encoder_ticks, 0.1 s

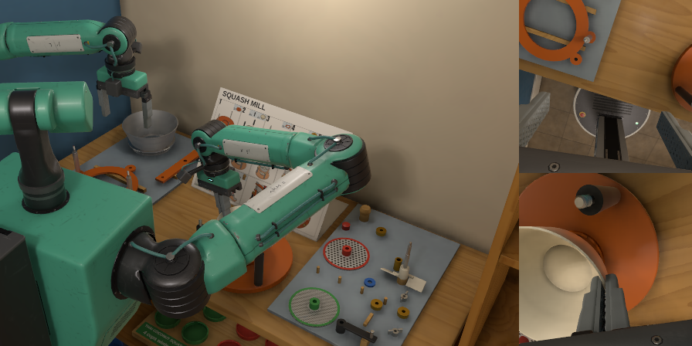R joints 104 29 -108 111 -80 88 -83, 499 -121 109, -7 -21 -97, 31 93 -22, 2. L joints 120 38 -92 110 -63 97 -107, 482 138 328, 0 0 -100, 0 -100 0, 110. Torso joints 621. Base. Camera -575 -683 1108, 74 33 -58, 42 -91 3
3236,2375,818,3308,1133,3051,1104,2,3408,2484,1003,3300,1336,3155,833,110,621,0,0,2048

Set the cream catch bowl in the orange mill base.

3233,2374,816,3308,1130,3050,1106,0,3408,2484,1003,3301,1336,3155,833,110,621,0,0,2048
